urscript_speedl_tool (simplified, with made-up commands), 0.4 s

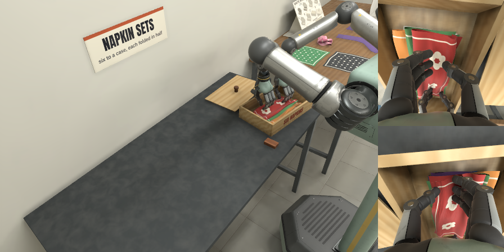R 446 899 1274, 5 100 -6, 62 -8 -78, 24, tips 0 -11 145, 23 30 146, 0 31 147, -23 30 146. L 320 863 1174, 5 100 -6, -62 8 78, 18, tips 0 11 145, 23 -25 147, 0 -24 147, -23 -24 147. Base. Camera 934, -6 64 77, 100 9 0

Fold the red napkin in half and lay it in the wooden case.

right: speedl(in_tool([0.000, 0.000, 0.000, 0.00, 0.00, 0.00]), a=5)
right: rq_move(205)
right: set_thumb([0.000, 0.000, 0.000])
right: set_index([0.000, 0.000, 0.000])
right: set_middle([0.000, 0.000, 0.000])
right: set_ring([0.000, 0.000, 0.000])
left: speedl(in_tool([-0.034, 0.000, -0.001, 0.00, 0.00, 0.00]), a=5)
left: rq_move(218)
left: set_thumb([0.000, 0.000, 0.000])
left: set_index([0.000, 0.000, 0.000])
left: set_middle([0.000, 0.000, 0.000])
left: set_ring([0.000, 0.000, 0.000])
set_base([0.000, 0.000, 0.000])
